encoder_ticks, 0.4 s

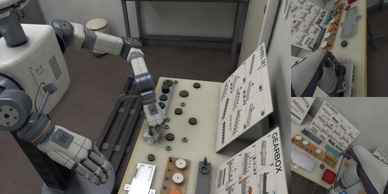R joints 3 112 17 120 98 -65 37, 460 -362 336, 0 0 -100, 100 0 0, 96, tips 15 -12 123, 21 106 124, 4 106 125, -13 107 122, -28 104 102. L joints 54 34 -69 105 55 -60 10, 514 23 21, 0 0 -100, -57 82 0, 13, tips 18 -27 106, 18 -66 108, 6 -45 63, -10 -42 56, -22 -41 51. Torso joints 656. Base. Camera 747 -654 872, -26 70 -67, 96 26 -9
2088,3322,2236,3408,3159,1309,2473,96,15,-12,123,21,106,124,4,106,125,-13,107,122,-28,104,102,2660,2430,1264,3241,2676,1369,2164,13,18,-27,106,18,-66,108,6,-45,63,-10,-42,56,-22,-41,51,656,0,0,2048

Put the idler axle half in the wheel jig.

2087,3323,2237,3407,3159,1309,2472,96,15,-12,123,21,106,124,4,106,125,-13,107,122,-28,104,102,2661,2430,1264,3241,2677,1367,2164,19,17,-22,108,17,-70,108,6,-45,63,-10,-42,56,-21,-41,52,656,0,0,2048
